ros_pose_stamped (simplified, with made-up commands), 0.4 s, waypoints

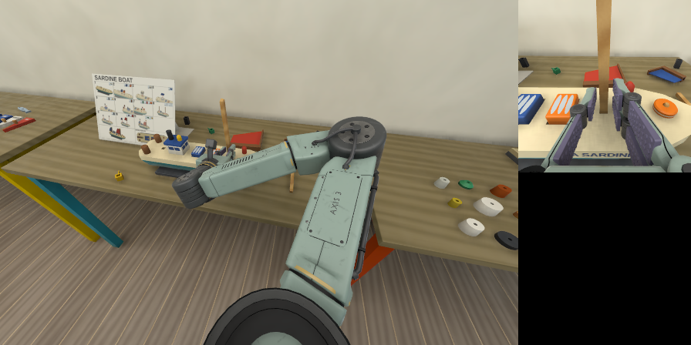R 720 234 933, 96 1 -27, 1 -100 0, 22. Base. Head 12 44. Camera 236 17 1332, 70 15 -70, 21 -98 0
pose: {position: {x: 0.7205, y: 0.2339, z: 0.9331}, orientation: {x: -0.796, y: -0.003, z: -0.606, w: 0.002}}
gripper: {position: 0.0222}
base: {forward: 0.0000, left: 0.0000, turn_left: 0.000}
head: {pan: 0.211, tilt: 0.769}

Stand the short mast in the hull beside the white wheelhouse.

pose: {position: {x: 0.6868, y: 0.2231, z: 0.9567}, orientation: {x: -0.794, y: 0.001, z: -0.608, w: 0.004}}
gripper: {position: 0.0214}
base: {forward: 0.0002, left: 0.0002, turn_left: 0.000}
